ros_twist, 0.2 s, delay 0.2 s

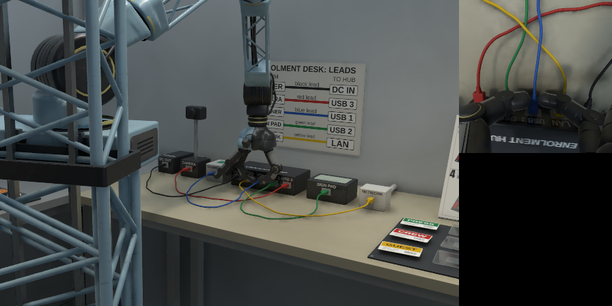R 679 -251 36, 1 -1 -100, 27 96 -1, 10, tips 0 -19 159, 30 125 157, 0 14 162, -30 120 161. Camera -802 -481 419, 96 21 -19, 21 -98 2

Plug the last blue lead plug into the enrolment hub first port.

twist: {linear: {x: -0.009, y: 0.002, z: 0.000}, angular: {x: 0.00, y: 0.00, z: 0.00}}
gripper: {position: 0.021}
thumb: {thumb_x: 0.000, thumb_y: -0.026, thumb_z: -0.001}
index: {index_x: 0.000, index_y: 0.000, index_z: 0.000}
middle: {middle_x: 0.000, middle_y: 0.037, middle_z: -0.003}
ring: {ring_x: 0.000, ring_y: 0.000, ring_z: 0.000}
